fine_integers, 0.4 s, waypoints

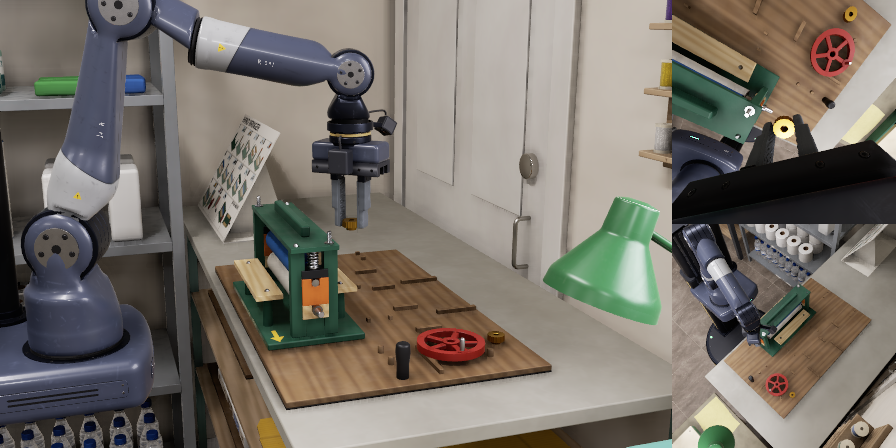R 485 -110 1110, 1 0 -100, 72 -69 1, 27. Base. Camera 111 -1284 1415, 28 93 -25, 96 -29 -1
48457,-10986,111024,28850,12300,98,2728,0,0,0

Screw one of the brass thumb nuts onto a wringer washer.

46706,-6752,114143,23182,21232,86,2342,0,-9,1
